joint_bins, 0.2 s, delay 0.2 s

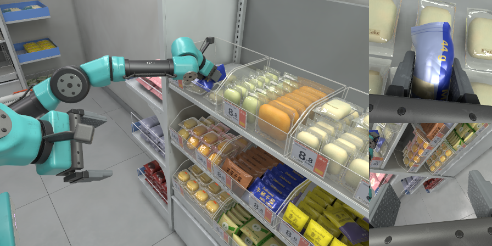R joints -20 -22 142 -68 20 -80, 408 -251 506, 81 15 -56, -26 -77 -58, 94. L joints -15 64 37 -46 41 -145, 966 137 367, 75 7 -65, 9 -100 0, 41. Camera 334 -679 839, 43 70 -57, 85 -52 0

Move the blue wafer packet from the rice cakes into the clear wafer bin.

128 128 128 128 128 128 255 124 121 130 130 135 126 103
